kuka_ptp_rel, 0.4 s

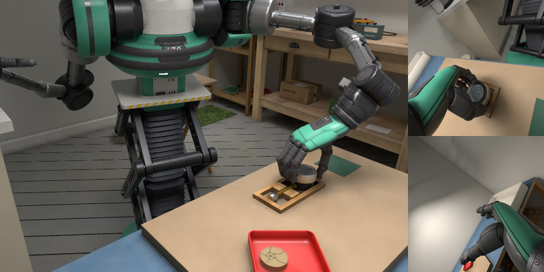R joints -30 2 65 143 -70 48 -143, 319 -385 1099, 70 71 10, 71 -70 4, 96, tips 15 -12 123, 21 106 124, 4 106 125, -13 107 122, -28 104 102. L joints 96 40 -101 72 131 -75 -92, 525 153 877, 0 -1 -100, 40 92 -1, 50, tips 14 -15 124, 21 -81 126, 4 -80 125, -12 -74 122, -27 -77 109. Torso joints 236. Base. Camera 1026 -291 1248, -84 36 -41, 39 92 1

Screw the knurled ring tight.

R: PTP_REL {A1 -0.06, A2 -0.07, A3 0.01, A4 0.17, A5 -0.04, A6 -0.04, A7 0.05}
L: PTP_REL {A1 -0.07, A2 -14.44, A3 -1.84, A4 -17.10, A5 -4.04, A6 -21.57, A7 -31.57}
L: GRIP(34.9)
L: SET_middle({middle_x -0.5, middle_y -1.2, middle_z -0.1})
